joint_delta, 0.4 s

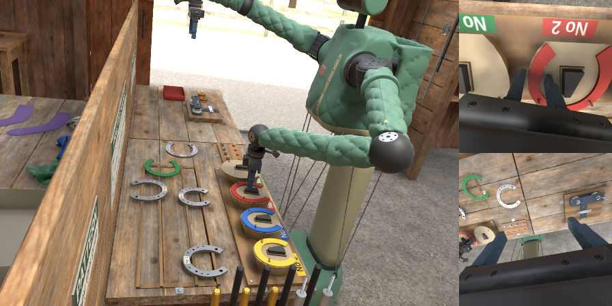R joints 111 51 -95 103 -75 98 -127, 755 -269 1370, 0 0 -100, 0 -100 0, 110. L joints 67 69 -96 128 -114 74 52, 536 324 918, 0 0 -100, 20 98 -1, 33. Torso joints 826. Base. Camera 977 1530 1664, -24 -86 -44, -97 19 15

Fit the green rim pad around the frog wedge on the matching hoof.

L521487518494532525509507 B500500500
